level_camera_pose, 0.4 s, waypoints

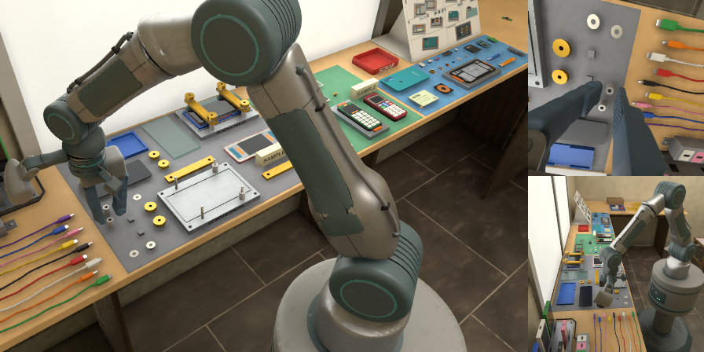R -282 717 630, 0 100 0, -85 0 -53, 23. Base. Camera 760, 4 68 73, 100 -6 0
R429679408500600500415500447023 B500500500

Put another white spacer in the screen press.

R430679408
